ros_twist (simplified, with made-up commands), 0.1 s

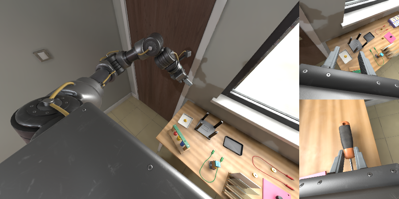R 339 -744 43, -4 -68 -73, -100 7 -1, 26. L 599 124 486, 49 -55 -68, -74 -67 1, 49. Base. Camera 112 43 869, 50 36 -79, 59 -81 0

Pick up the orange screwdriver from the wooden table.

right_twist: {linear: {x: 0.043, y: 0.161, z: 0.177}, angular: {x: 0.01, y: -0.25, z: 0.73}}
right_gripper: {position: 0.000}
left_twist: {linear: {x: -0.103, y: -0.137, z: -0.180}, angular: {x: -0.08, y: 0.05, z: -0.88}}
left_gripper: {position: 0.049}
cmd_vel: {linear: {x: 0.000, y: 0.000}, angular: {z: 0.00}}
